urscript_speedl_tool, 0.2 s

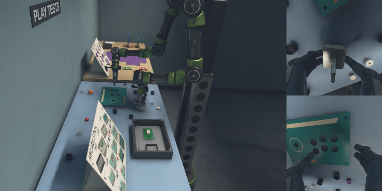R -168 733 1619, 2 98 -17, -8 18 98, 102, tips 0 -60 145, 12 59 147, -12 59 147. L 51 764 1357, 0 100 1, 48 0 88, 50, tips 0 33 145, 12 -34 147, -12 -34 146. Base. Camera 820, 4 46 89, 100 -8 0

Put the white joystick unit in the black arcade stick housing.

speedl(in_tool([0.000, 0.000, 0.000, 0.00, 0.00, 0.00]), a=5) # right
rq_move(49) # right
set_thumb([0.000, 0.000, 0.000]) # right
set_index([0.000, 0.000, 0.000]) # right
set_middle([0.000, 0.000, 0.000]) # right
speedl(in_tool([-0.001, -0.144, -0.082, 0.00, -0.02, -0.68]), a=5) # left
rq_move(183) # left
set_thumb([0.000, 0.000, 0.000]) # left
set_index([0.000, 0.000, 0.000]) # left
set_middle([0.000, 0.000, 0.000]) # left
set_base([0.000, 0.000, 0.00])
